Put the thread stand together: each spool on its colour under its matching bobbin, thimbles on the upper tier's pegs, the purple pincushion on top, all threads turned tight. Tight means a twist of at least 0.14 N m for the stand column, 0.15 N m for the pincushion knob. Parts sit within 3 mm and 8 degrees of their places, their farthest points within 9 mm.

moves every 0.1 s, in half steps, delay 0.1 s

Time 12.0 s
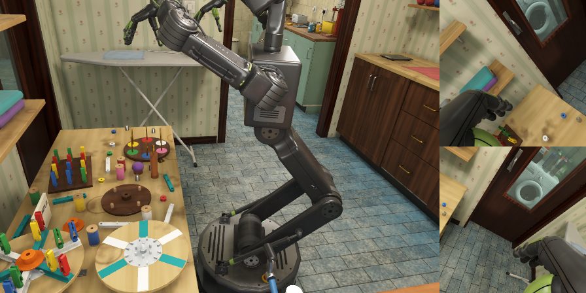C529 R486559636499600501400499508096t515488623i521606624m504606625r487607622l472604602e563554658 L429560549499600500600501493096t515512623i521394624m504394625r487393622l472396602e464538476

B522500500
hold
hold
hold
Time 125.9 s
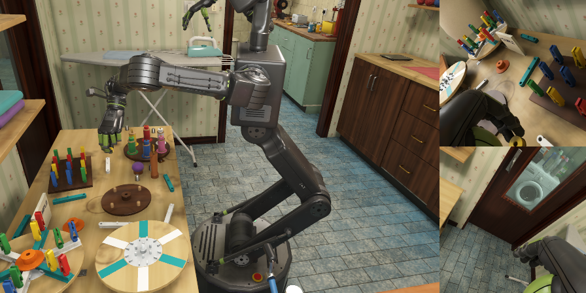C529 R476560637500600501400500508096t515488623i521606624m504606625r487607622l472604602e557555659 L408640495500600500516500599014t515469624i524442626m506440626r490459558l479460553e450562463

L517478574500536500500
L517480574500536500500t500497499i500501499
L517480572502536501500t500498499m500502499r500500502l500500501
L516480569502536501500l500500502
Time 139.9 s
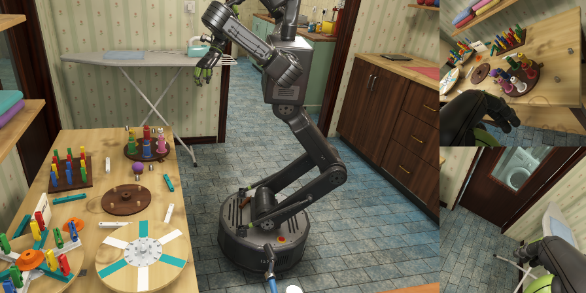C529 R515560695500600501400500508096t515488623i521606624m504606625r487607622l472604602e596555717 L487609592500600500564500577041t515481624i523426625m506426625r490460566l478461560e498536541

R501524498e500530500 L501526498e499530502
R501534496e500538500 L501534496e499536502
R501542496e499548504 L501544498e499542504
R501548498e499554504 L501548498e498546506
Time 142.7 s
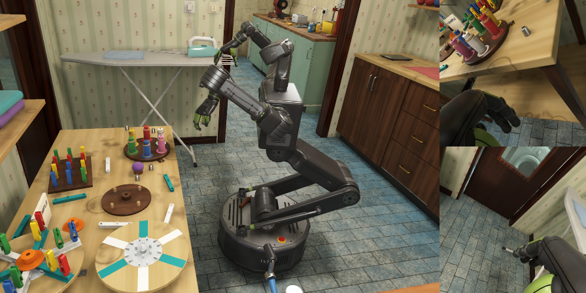C529 R515614695500600501400500508096t515488623i521606624m504606625r487607622l472604602e596609717 L487664592500600500564500577041t515481624i523426625m506426625r490460566l478461560e498590541

hold
hold
L506516500500506500500
L512534502500514500500
L518554502500524500500
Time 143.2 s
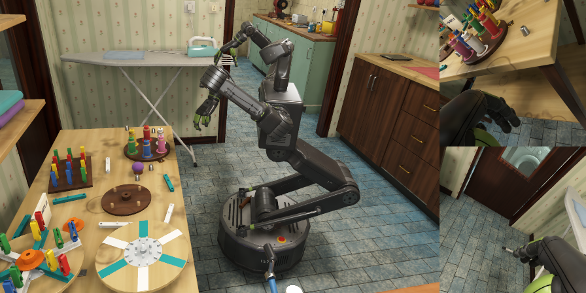C529 R515614695500600501400500508096t515488623i521606624m504606625r487607622l472604602e596610717 L488666592500600500566500575041t515481624i523426625m506426625r490460566l478461560e497591542

L523570502500530500500
L527580503500534500500
L528584504501536498500
L528586504501538498500e478556520
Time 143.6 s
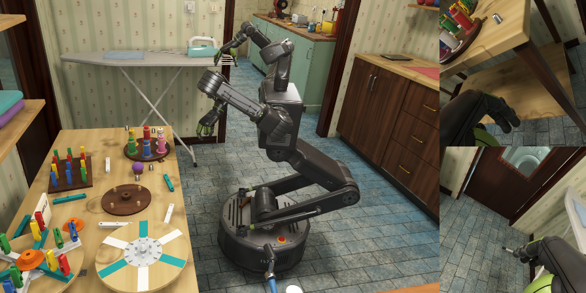C529 R515614695500600500400500508096t515488623i521606624m504606625r487607622l472604602e596610717 L492680593500600500580500560041t515481624i523426625m506426625r490460566l478461560e495597544

L530584504500538500500e470586513
L532582507502536501500e470598508
L532582507502536501500e477604507
L533580507500536500500e481610500
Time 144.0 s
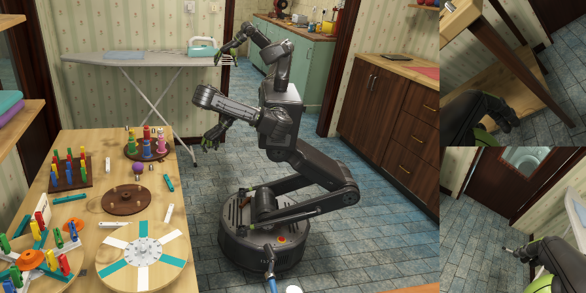C529 R515614695500600500400500508096t515488623i521606624m504606625r487607622l472604602e596610717 L499699594500600500594500535041t515481624i523426625m506426625r490460566l478461560e489614547

L537578509500536500500e488612498
L541574510501536498500e499602497
R499498497 L544574513501536498500e506602496
L545572516501536496500e513604488
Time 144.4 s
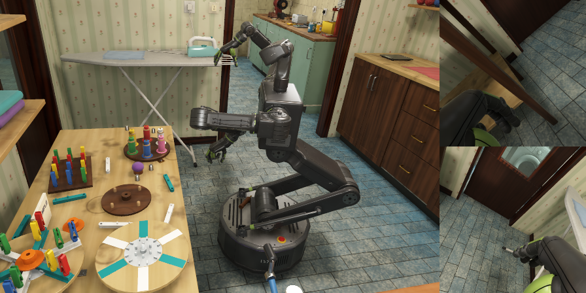C529 R515614695500600500400500508096t515488623i521606624m504606625r487607622l472604602e596610717 L507717596501600499600499508041t515481624i523426625m506426625r490460566l478461560e486638547

L548572515501536496500e519604481
L550568515501536496500e526598479
L554568517499536496500e533594480
L555566519499536496500e539588480
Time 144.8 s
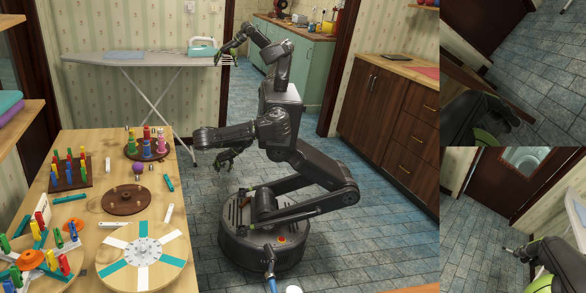C529 R515614695500600500400500508096t515488623i521606624m504606625r487607622l472604602e596610717 L518733600503600498598496480041t515481624i523426625m506426625r490460566l478461560e491660544

L555566519501536496500e543582479
L553564518501536496500e545576475
L550562515499536496500e547570474
L540552512499530496500e541554478
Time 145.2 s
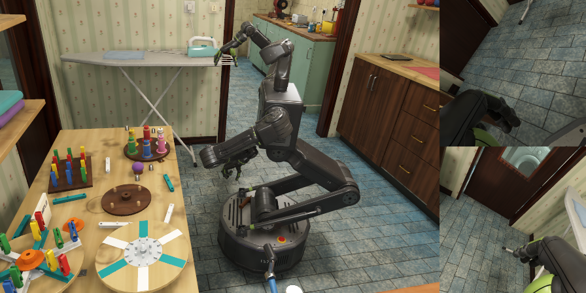C529 R515614695500600500400500508096t515488623i521606624m504606625r487607622l472604602e596610717 L531748604506600496588493453041t515481624i523426625m506426625r490460566l478461560e500679539

L531544509501520498500e536540483
L526542505503510499500e537538485
L524542504e543542487
L522544503e547542487
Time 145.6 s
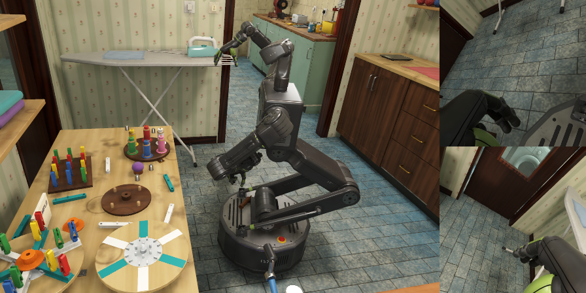C529 R515614695500600500400500508096t515488623i521606624m504606625r487607622l472604602e596610717 L539760606507600495579491439041t515481624i523426625m506426625r490460566l478461560e511692534

L521546501e548540485
L519546500e548536485
L519546500e549534487
L519546500e550530490
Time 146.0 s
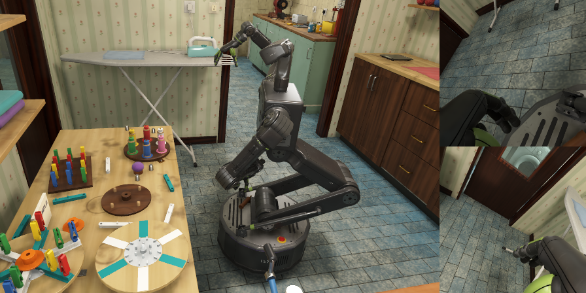C529 R515614695500600500400500508096t515488623i521606624m504606625r487607622l472604602e596610717 L543770607507600495579491439041t515481624i523426625m506426625r490460566l478461560e519698532

L520546498e550528490
L517540500e548524491
L515534501e543520492
L508518501e527512497
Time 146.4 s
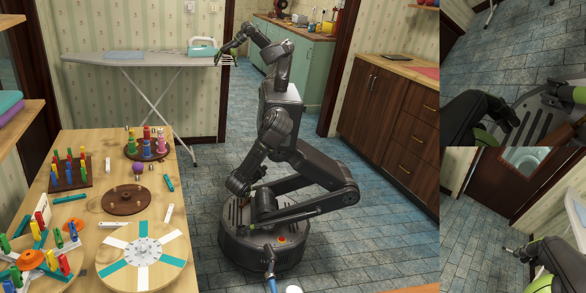C529 R515614695500600500400500508096t515488623i521606624m504606625r487607622l472604602e596610717 L548781607507600495579491439041t515481624i523426625m506426625r490460566l478461560e533705529

L503504499
hold
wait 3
L497500501
hold
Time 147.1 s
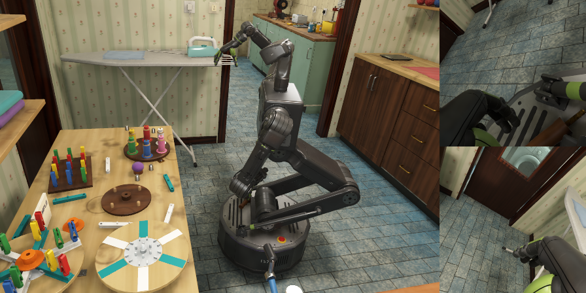C529 R515614695500600500400500508096t515488623i521606624m504606625r487607622l472604602e595610717 L549782607507600495579491439041t515481624i523426625m506426625r490460566l478461560e533706529

hold
hold
L501510496e515506495
L502522494499502497500e527510490
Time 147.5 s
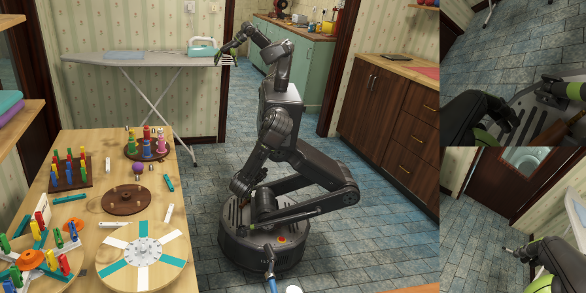C529 R515614695500600500400500508096t515488623i521606624m504606625r487607622l472604602e596610717 L549783607507600495579492439041t515481624i523426625m506426625r490460566l478461560e533706529

L503530492
L500528494
L499526496
L499522497498500499500
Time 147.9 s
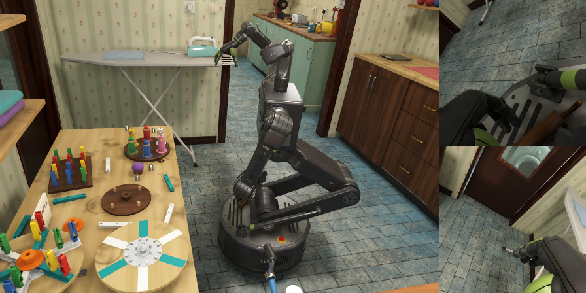C529 R515614695500600501400500508096t515488623i521606624m504606625r487607622l472604602e596610717 L549790605508600494578490439041t515481624i523426625m506426625r490460566l478461560e538708528

L500520500
L500516500
L500508500
hold
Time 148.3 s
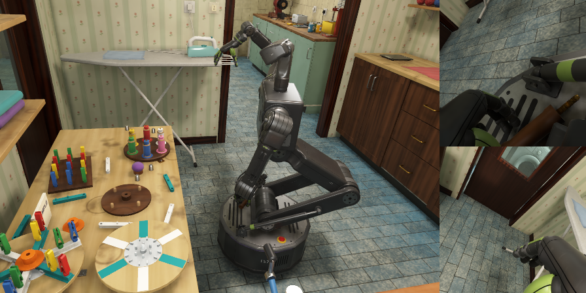C529 R515614695500600500400500508096t515488623i521606624m504606625r487607622l472604602e596610717 L549793605508599493578489439041t515481624i523426625m506426625r490460566l478461560e540708530

hold
Lt500494500i500505500m500505500
Lt500487500i500512500m500512500
hold
Lt500498500i500501500m500501500
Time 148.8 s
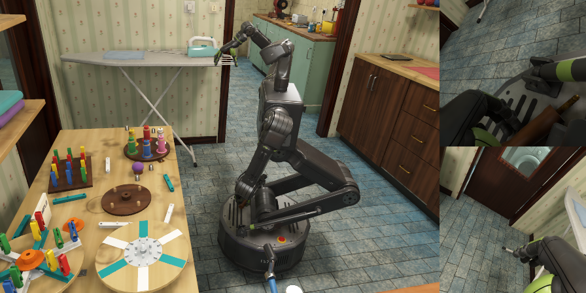C529 R515614695500600500400500508096t515488623i521606624m504606625r487607622l472604602e595610717 L549793605508599493578489439026t515474624i524433625m506433625r490460566l478461560e540708530

Lt501491497i499504498m500504498r500500498l501499498
Lt502482494i499509497m500507497r500500497
Lt503475491i499513496m500512495l501499497
Lm500510496r500500497
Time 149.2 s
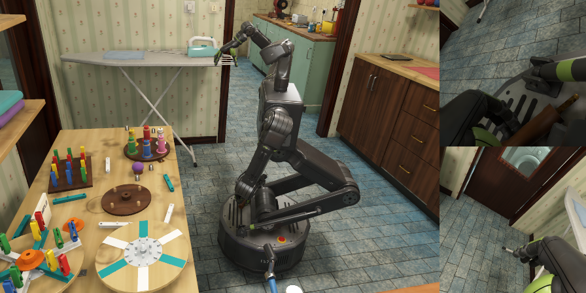C529 R515614695500600500400500508096t515488623i521606624m504606625r487607622l472604602e595610717 L549793605508599493578489439017t515468623i523435625m506437624r490460564l479460558e540708530

Lr500500497l500500498
Li498512496r500500497l500500498
Lr500500497l500500498
Lr500500497l500499498
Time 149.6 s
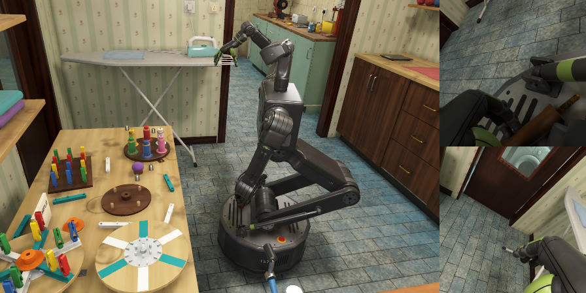C529 R515614695500600500400500508096t515488623i521606624m504606625r487607622l472604602e595610717 L549793605508599493578489439016t515468623i524435625m507437624r490460561l479460555e540708530

hold
Lr500499497l500499498
hold
hold
L496494494t502479492r500499499l500499498
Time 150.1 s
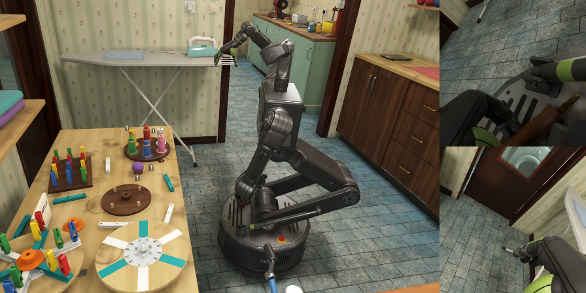C529 R515614695500600500400500508096t515488623i521606624m504606625r487607622l472604602e595610717 L549793605508599493578489439016t515468623i524435625m507437624r490459557l478459552e540708530

L493486489
L491484488
L489482490r499498499
L481478487
